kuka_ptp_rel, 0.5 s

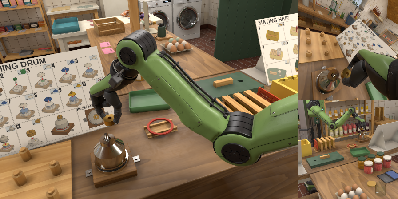R joints 43 3 92 -98 4, 650 -183 1023, 0 0 -100, 100 -9 0, 18, tips 15 24 124, 15 68 125, 6 45 63, -10 43 56. Torso joints 725. Base. Camera 333 196 1362, 38 -76 -52, -91 -41 -7

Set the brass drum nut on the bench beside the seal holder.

PTP_REL {A1 -3.16, A2 7.77, A3 -7.77, A4 9.55, A5 10.18}
GRIP(2.9)
